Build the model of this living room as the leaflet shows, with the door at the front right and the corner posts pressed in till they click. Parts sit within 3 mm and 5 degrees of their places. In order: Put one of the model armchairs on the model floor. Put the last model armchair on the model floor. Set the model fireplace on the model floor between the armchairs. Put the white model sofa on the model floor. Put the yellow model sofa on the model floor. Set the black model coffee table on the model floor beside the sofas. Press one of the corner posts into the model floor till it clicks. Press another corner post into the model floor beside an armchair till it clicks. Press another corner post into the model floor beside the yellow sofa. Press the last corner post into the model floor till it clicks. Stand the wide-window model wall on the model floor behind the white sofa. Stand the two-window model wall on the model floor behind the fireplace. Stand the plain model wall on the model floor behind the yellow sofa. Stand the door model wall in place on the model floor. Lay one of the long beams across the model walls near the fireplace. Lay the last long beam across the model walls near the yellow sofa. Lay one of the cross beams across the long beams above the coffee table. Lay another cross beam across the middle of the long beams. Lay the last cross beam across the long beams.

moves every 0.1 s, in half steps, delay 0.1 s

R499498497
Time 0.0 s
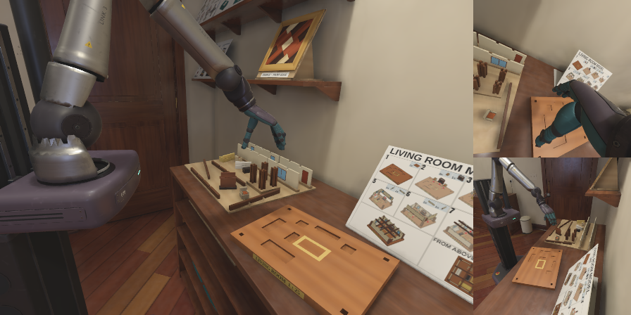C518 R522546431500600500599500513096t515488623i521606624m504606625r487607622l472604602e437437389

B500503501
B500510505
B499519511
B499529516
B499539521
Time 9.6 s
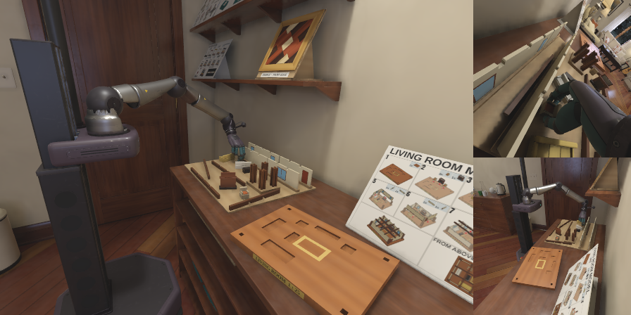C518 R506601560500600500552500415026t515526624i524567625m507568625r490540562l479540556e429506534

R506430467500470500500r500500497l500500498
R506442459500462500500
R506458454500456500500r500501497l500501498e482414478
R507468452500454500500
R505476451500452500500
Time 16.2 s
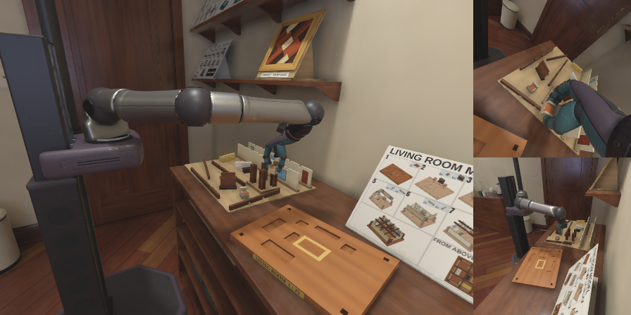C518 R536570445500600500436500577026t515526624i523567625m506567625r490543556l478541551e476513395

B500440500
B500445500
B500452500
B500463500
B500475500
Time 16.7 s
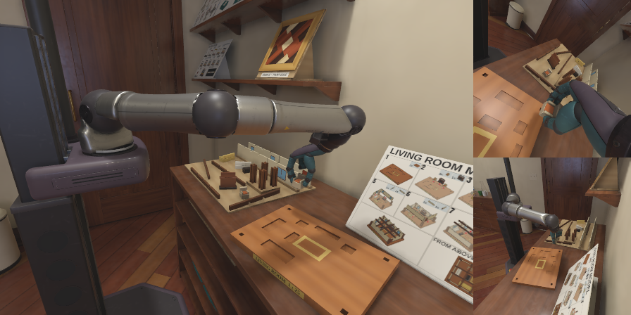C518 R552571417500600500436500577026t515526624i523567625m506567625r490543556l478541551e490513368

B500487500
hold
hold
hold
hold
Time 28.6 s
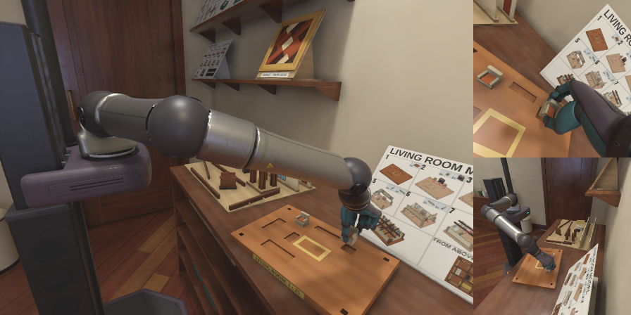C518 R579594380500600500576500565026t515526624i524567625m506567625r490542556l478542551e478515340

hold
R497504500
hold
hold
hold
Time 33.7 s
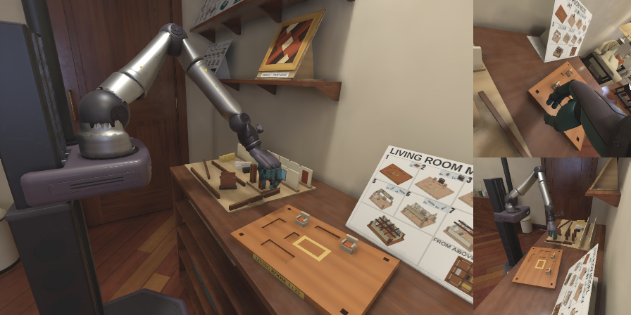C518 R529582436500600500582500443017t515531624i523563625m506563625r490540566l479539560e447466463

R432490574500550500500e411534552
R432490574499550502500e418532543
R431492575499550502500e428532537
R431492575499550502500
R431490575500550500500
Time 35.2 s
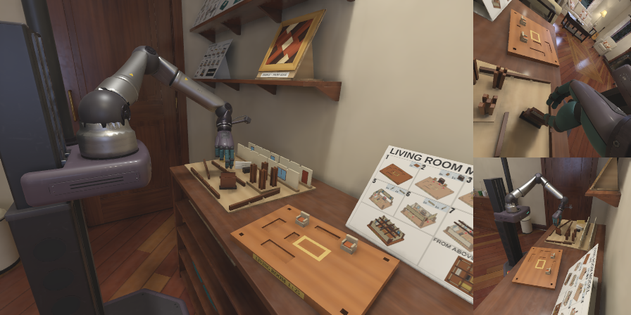C518 R494579474500600500509500400017t515531624i523563625m506563625r490540566l479539560e417481480

hold
hold
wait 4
R501500496
hold
hold
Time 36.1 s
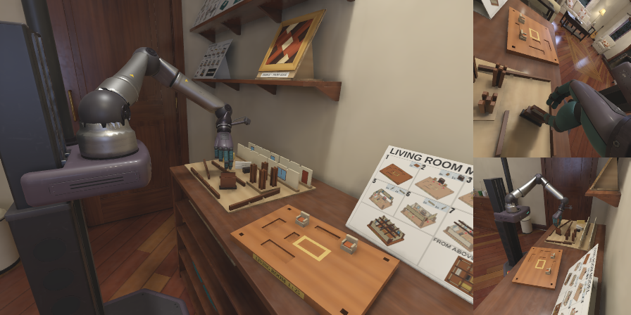C518 R494580475500600500507500400017t515531624i523563625m506563625r490540566l479539560e417482480

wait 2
R501508496502500501500
R502520497
R502534497
R501542498t500505500i500495500m500495500
R501540498
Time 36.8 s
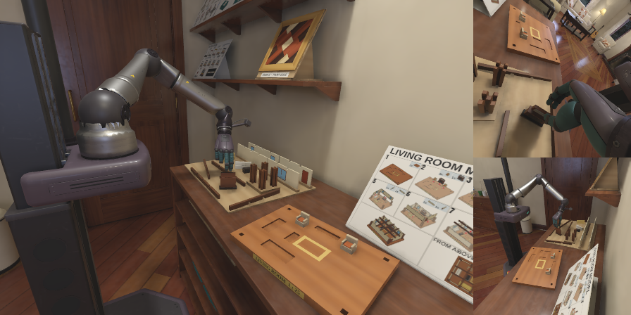C518 R494583475500600500507500400017t515531624i523563625m506563625r490540566l479539560e418483481

R500532497t500505500i500495500m500495500
Rt500505500i500495500m500495500
R498508499i500495500m500495500
Rt499500500i500494500m500497500
Rt500505498i500498499m500498499
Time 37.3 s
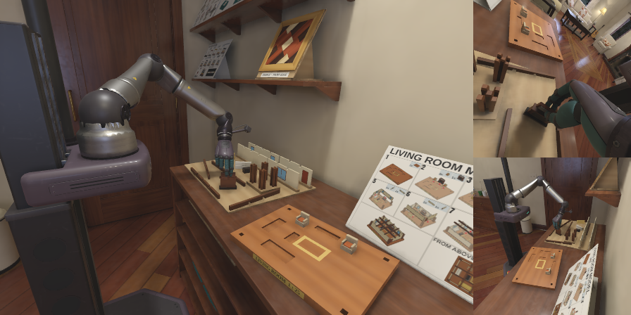C518 R494589475500600500507500400005t515536625i524557626m506556626r490540566l479539560e419487482

Rt501511496i499497498m500497497r500500498l500501498
R500498497t502517494i498495497m500495497r500500497l501500497
R500486497m500494497l501500497
R502472494500498500500t501514495i499493497m499493497r500500497l501501497
R515460481500488500500i499492497r500500497l501501497
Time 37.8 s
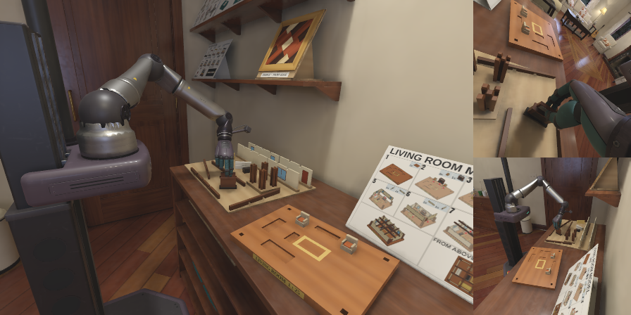C518 R494589475500600500507500400003t516538624i523556626m507556625r490540563l479539557e419487482

R532454466500476500500
R546458452500464500500r500500497l500500498
R552466444500458500500
R555474439500452500500r500501497l500500498
R559480437500450500500
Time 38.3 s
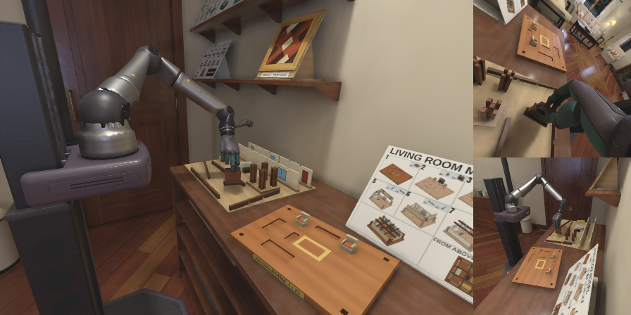C518 R500582469499600500523500403003t515538624i524556625m506556625r490540559l479540553e419480480

R561484436500450500500
R562486434500450500500r500501499l500501499
R561486436500450500500
R561486436501450498500
R561486436500450497500r499501499l500501499
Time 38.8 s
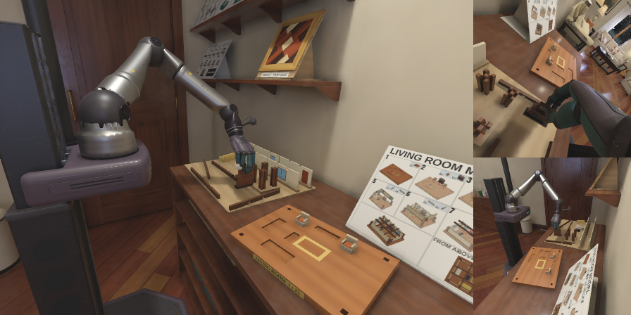C518 R512579457499600500554501416003t515538624i524556625m506556625r490542557l478541551e425473475

R561486436500450497500
R561486436500450497500
R561486436500448500500
R562486434500448500500
R562486434500450500500
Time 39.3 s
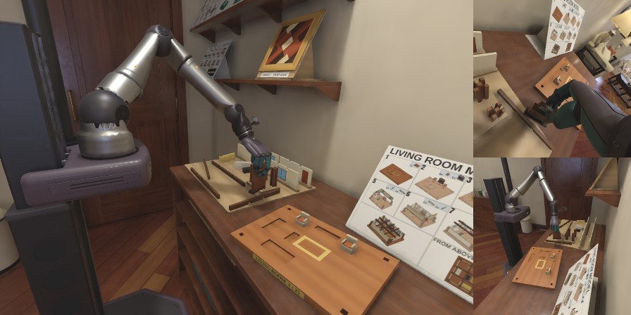C518 R523576446499600500577500437003t515538624i524556625m506556625r490543556l478542551e436465467

R562486434501450498500
R561486436501450498500
R561486436501450498500
R561486436501450498500
R561486436501450498500
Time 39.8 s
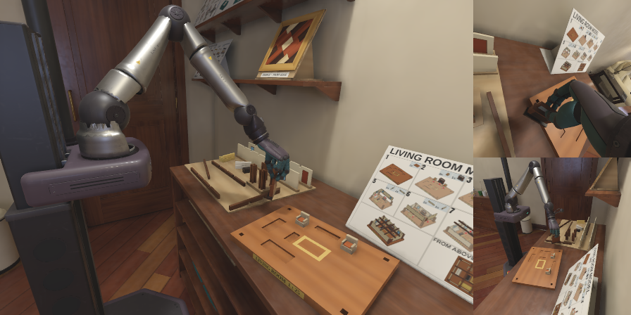C518 R536574434499600499594501467003t515538624i524556625m506556625r490543556l478542551e454455448

R561484436501450498500
R559484437501452498500
R557484440501454498500
R557484440501456498500
R557484440501456498500
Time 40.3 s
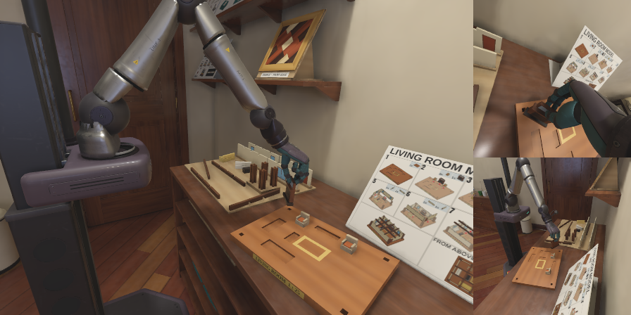C518 R549572421499600499600501504003t515538624i524556625m506556625r490543556l478542551e468450415

R558484439501454498500
R559482437503452500500t502513496i498492497e518570283
R561484436504452498500e512592291
R561490436504452498500e509610314
R559502437502454497500e511626341
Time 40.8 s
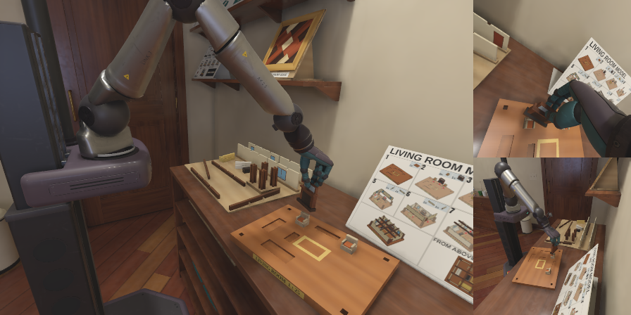C518 R560571410498600498594502535003t515537624i524556625m506556625r490543556l478542551e475459375

R558522439502454497500e517638371
R549542447501460498500e521636405
R534560460501470498500e523616439
R520562475501482498500
R509552489
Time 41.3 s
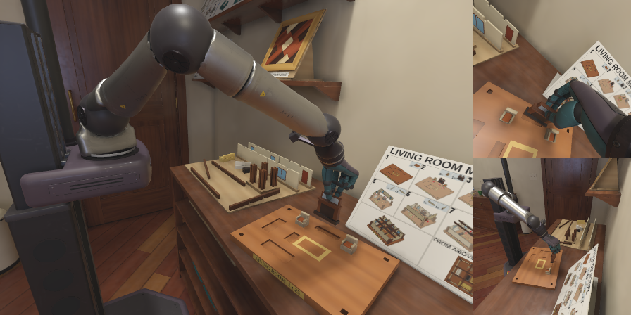C518 R571576399500600499580501560003t515537624i524556625m506556625r490543556l478542551e478484350

R502534497
R500518500
R497510500
hold
hold
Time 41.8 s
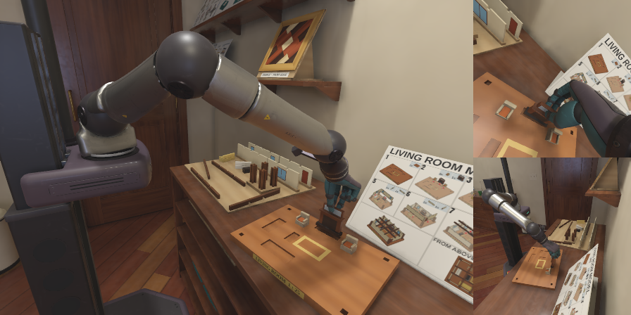C518 R573583397500600500577500563003t515537624i524556625m506556625r490543556l478542551e480491348

hold
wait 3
R496496505
hold
R496496505
hold
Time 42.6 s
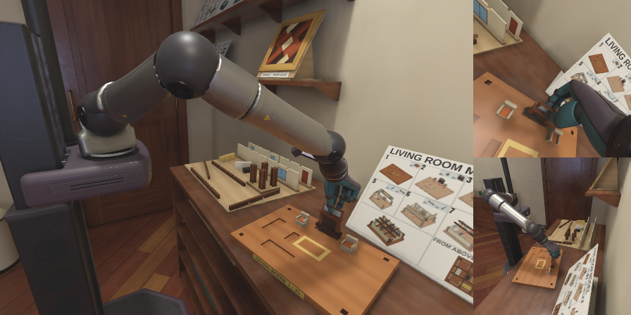C518 R573583398500600500578500563003t515537624i524556625m506556625r490543556l478542551e480491349

hold
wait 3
R496500502500496497500
R493502505500492497500
R493508505500492497500
R495514503
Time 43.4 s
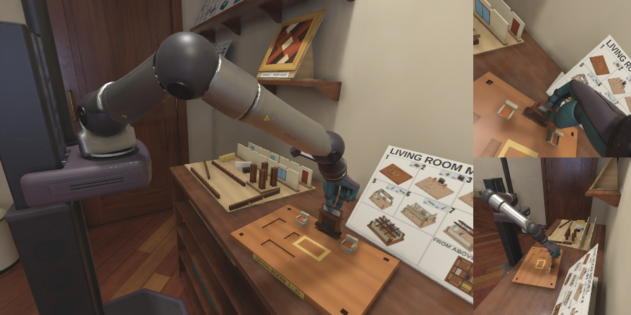C518 R572584398501600499576500565003t515537624i524556625m506556625r490543556l478542551e480491348

R497518500
R497518500
hold
hold
hold
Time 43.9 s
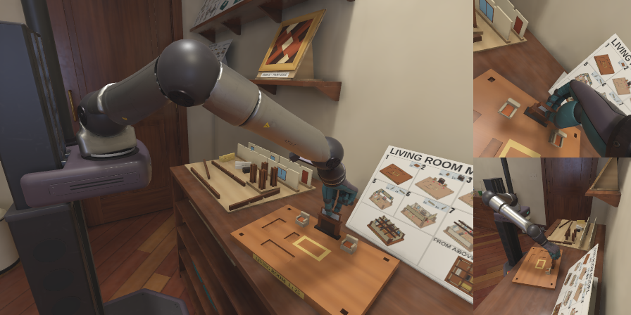C518 R572587398501600499575499566003t515537624i524556625m506556625r490543556l478542551e481494348

hold
R499500502t501510497i499494498m500495498
Rt500504499i500498499m500498499
Rt500499500i500501500m500501500
R497498500
R497486500t500498500i500503500m500503500
R495472503t500496500i500505500m500504500
R488450521501498498500t500484500i500515500m500516500r500500503l500498504
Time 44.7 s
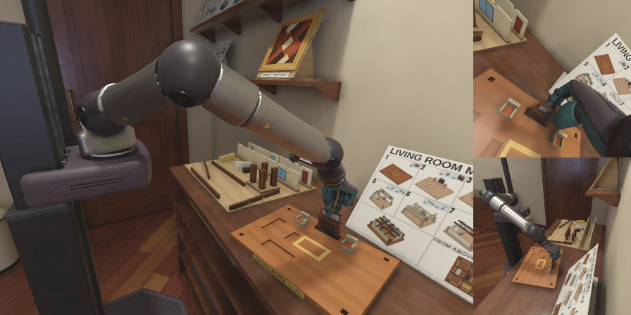C518 R572587398501600499575499566007t515535625i524558625m506557625r490543556l478542551e481494348

R480438545500494500500i500515500m500515500r500499504l500499503
R468440574500488500500r500498507l501498506
R458452599500484500500r500499504l501500503
R449468617500482500500r500501504l500500503
R445480625500480500500r500500502l500500502
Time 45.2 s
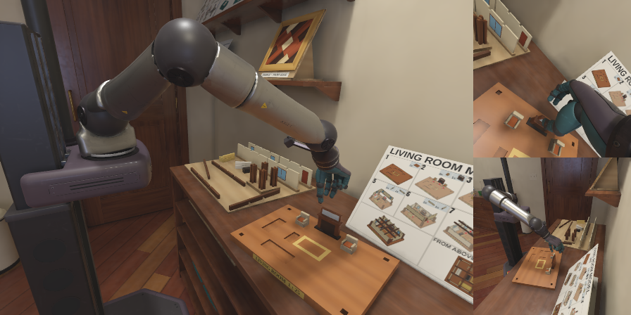C518 R568577408502600500572499570039t515520625i524574625m506574625r490541562l478540556e479486351

R443490631500480500500r500500502e519470550
R442494632500480500500e524478554
R442498635500480500500r500499501l501500501e524480560
R439500635500478500500r500499501e526480567
R439500635500478500500
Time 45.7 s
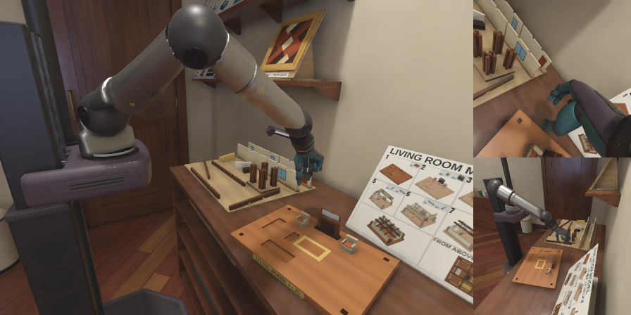C518 R559575430502600500563499578040t515519625i524574625m506574625r490541565l478540558e483479361

R441500634502478501500r500500501l500499501
R442500635502480501500
R442500635502480501500
R439500635500480500500
R439500635500478500500
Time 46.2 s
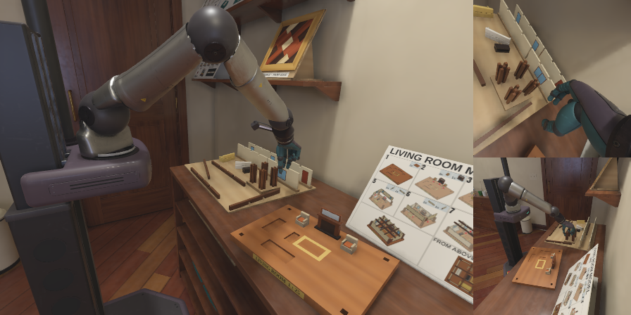C518 R546575460501600500550499587040t515519625i524574625m506574625r490540566l478539560e488476376

R439500635500478500500
R441502634500478500500
R442502632500480500500
R442500635500480500500e514518592
R441500634500480500500
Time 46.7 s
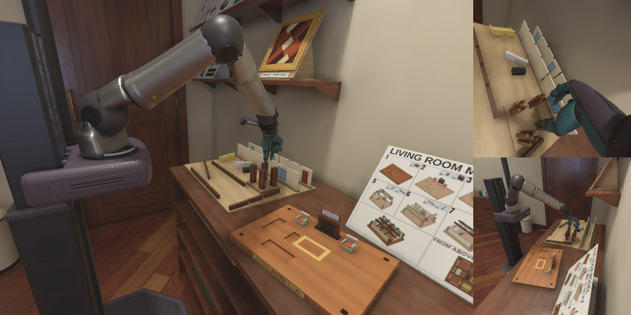C518 R536576484501600500538500593040t515519625i524574625m506574625r490540566l478539560e491475395

R442500635502480501500
R442502632502480501500
R443506631502480501500
R444512626501480498500
R445522622501480498500
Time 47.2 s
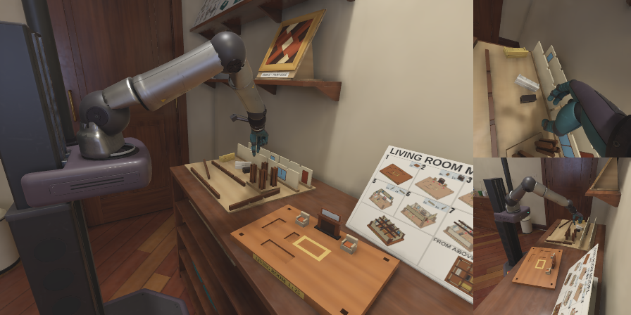C518 R525576510500600500525500597040t515519625i524574625m506574625r490540566l478539560e493480413

R449534613501482498500
R457548601500484500500
R466560575500488500500
R476564550
R486554527
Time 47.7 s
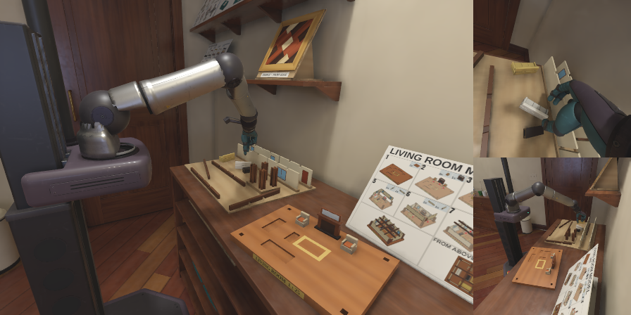C518 R514584535500600500511500599040t515519625i524574625m506574625r490540566l478539560e493491431

R493538512501498498500
R499522502
R498512499
hold
hold
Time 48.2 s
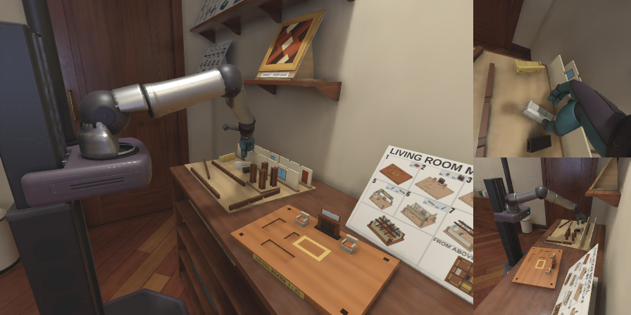C518 R513592539501600500510500600040t515519625i524574625m506574625r490540566l478539560e493497436

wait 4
R499498494
R501498493
hold
hold
hold
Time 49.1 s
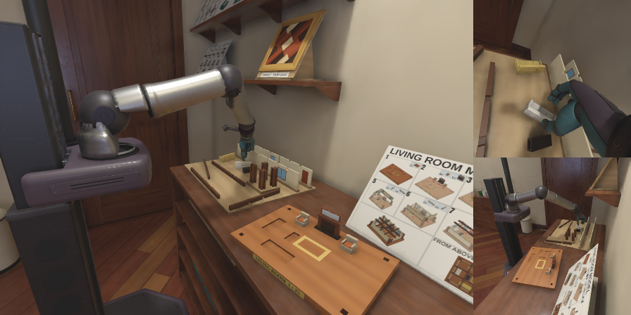C518 R513592538501600500510500600040t515519625i524574625m506574625r490540566l478539560e493497435

hold
R500506497502500501500
R500514497500498503500
R499528494
R499538494
R499542494
